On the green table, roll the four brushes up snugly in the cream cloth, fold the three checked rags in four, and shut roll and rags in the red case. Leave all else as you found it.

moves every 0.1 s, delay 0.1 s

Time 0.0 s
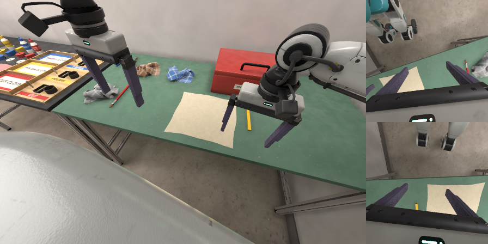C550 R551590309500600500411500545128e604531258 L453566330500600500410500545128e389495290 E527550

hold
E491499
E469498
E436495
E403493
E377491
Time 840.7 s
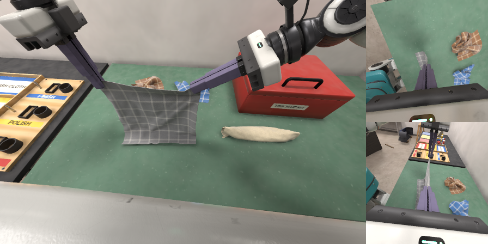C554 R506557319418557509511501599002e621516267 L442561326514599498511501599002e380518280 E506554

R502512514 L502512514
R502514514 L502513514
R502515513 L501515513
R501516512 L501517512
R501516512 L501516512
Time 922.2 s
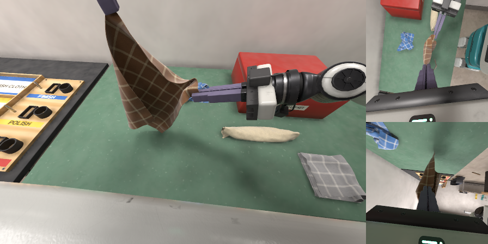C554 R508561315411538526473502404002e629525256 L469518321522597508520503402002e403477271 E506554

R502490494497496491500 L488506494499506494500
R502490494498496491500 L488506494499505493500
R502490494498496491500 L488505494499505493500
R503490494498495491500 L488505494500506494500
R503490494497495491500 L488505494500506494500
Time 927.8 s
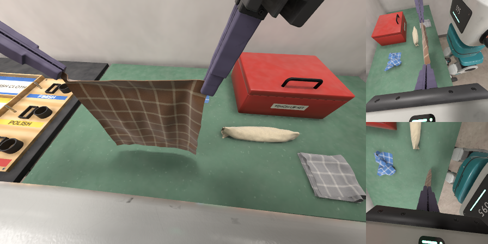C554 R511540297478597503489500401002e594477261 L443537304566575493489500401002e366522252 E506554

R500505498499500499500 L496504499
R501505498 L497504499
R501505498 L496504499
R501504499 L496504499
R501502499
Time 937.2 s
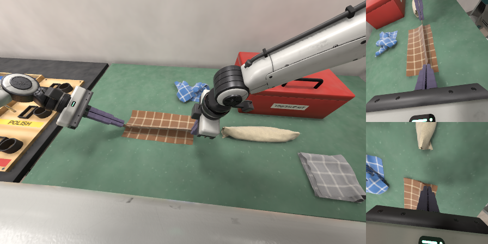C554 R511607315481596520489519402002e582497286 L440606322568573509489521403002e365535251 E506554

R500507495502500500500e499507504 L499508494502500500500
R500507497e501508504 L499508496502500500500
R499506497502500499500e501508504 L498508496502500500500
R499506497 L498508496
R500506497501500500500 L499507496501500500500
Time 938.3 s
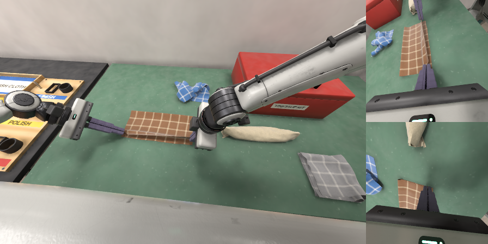C554 R510613311482595524489522403002e581502289 L439613318569572512489526404002e364536247 E506554

L499499501
R501498499500500500528 L499498501501500501517
L499498500
R500498499500500500519 L500498500500500500507
L500499500
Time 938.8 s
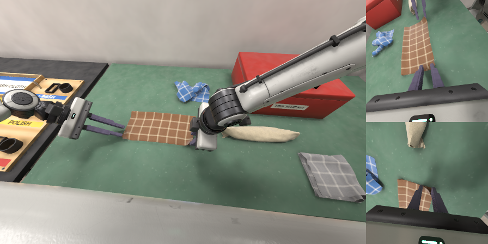C554 R510613310482595525489523403030e581501289 L439612319568572512489526404023e364536247 E506554

R500497499 L499498500
R501491498499500500500 L495493499499500501500
R502485497498501501503 L492488499499500501503
R503482497498502501500 L491487499499500501500
R503482497498502500500 L491487499499500502500
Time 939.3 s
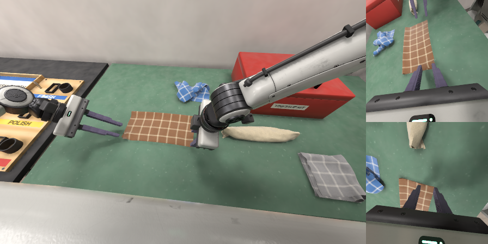C554 R511609309482596523488522403043e583499287 L437609318568573512489525404033e363536245 E506554

R503482497497501500500e508489491 L490487500499500502500
R502482498497502501506 L491486501498500502505
R501486502498507501500 L492485506499503505500
R499490506497512501504 L493484511500506508500
R497492507497514501500 L494484514501508509500
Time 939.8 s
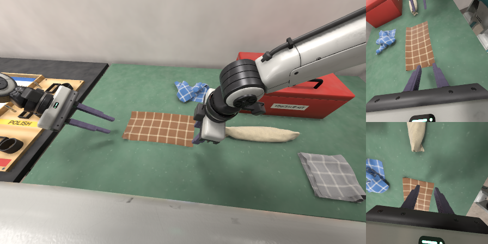C554 R512599309482596520482517403049e587494283 L432601319564576509486523404038e363536244 E506554

R498492507497514501504 L494484515501508509505
R498492508497514501500 L494483515501508509500
R498492508497515501504 L494483515501508509500
R498491507497515501500e494495499 L494483515501508509500e508487524
R498491507497514501505e494495499 L493483515501508509505
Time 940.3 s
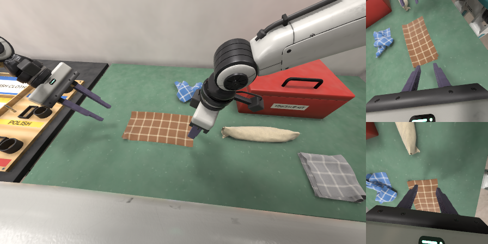C554 R511595313486597519456511411061e584493283 L428592327551586502469521407043e366532256 E506554

R498492508497514502500e495496499 L493483515501508509500
R498492508497514502504 L494484515501508509500
R499492508497514501500 L494483515501508509500
R498492507497513501500 L494484514501507509500
R498495504498508501500 L496490509500504506500
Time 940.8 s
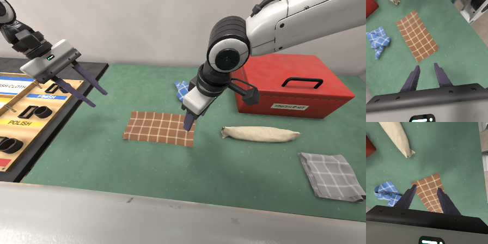C554 R510590317488598517433505426070e581491282 L425582335535593497452515414048e372524268 E506554

R499498501499503500500 L498497503500501502503
R500500500
hold
hold
hold
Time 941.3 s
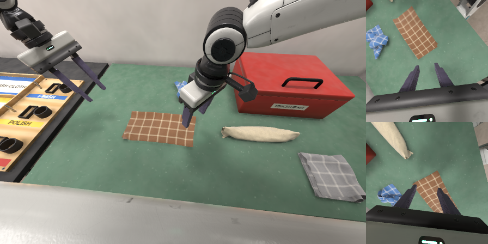C554 R510589318489598516428503431070e581491283 L423580338530595496448513416051e374523272 E506554

hold
R490504502499507500500
R481508504497514499504
R477509505496516499500
R477509505497516499506e468504508
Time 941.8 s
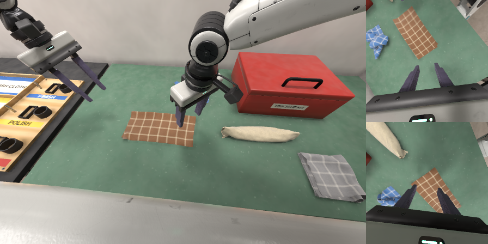C554 R504591319492599514419502441070e575492285 L423580338530595496448513416051e374523272 E506554

R478509505497516499500e468505507
R478509506496516499500e470508507
R478508506496516500500e471509506
R477509505497515500504
R478509505497515499500
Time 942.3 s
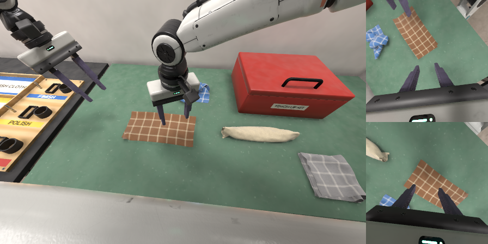C554 R492596322497600508405500469080e558496289 L423580338530595496448513416051e374523271 E506554

R478509505497515499500
R482510504498513500500e482516505
R487511502499510500500e491518506
R490511502499509501500e495519507
R490511502498509501500e493520507
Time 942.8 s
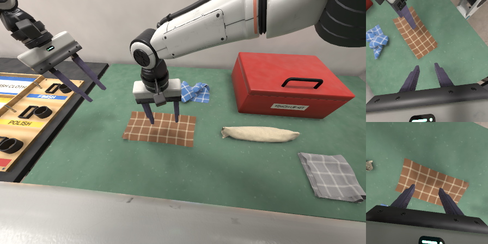C554 R482601324500600504400500492080e546504292 L423580338530595496448513416051e374523272 E506554

R489511502498509500500e491518504
R489511502499508500503e491518504
R489511502499508500500e492520504
R491511502499508500500e493521504
R494511501499505500500e495515502
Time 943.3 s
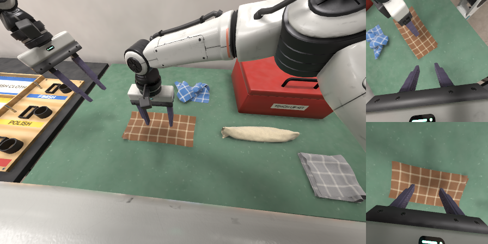C554 R477608325501600500400500509083e541515295 L423580338530595496448513416051e374523272 E506554

R498510501
R500510500
R500510500e502509502
R500510500e503510502
R500509501e503508501
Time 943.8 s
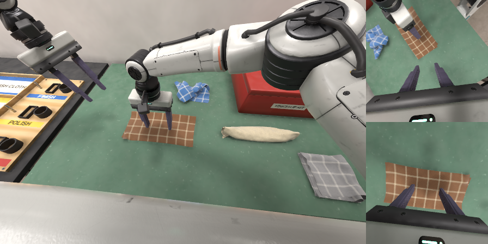C554 R476613325501600500401501512083e540522296 L423580338530595496448513416051e374523272 E506554

Re501506501
hold
R500500500
hold
R500501500
R500501500
R500502500
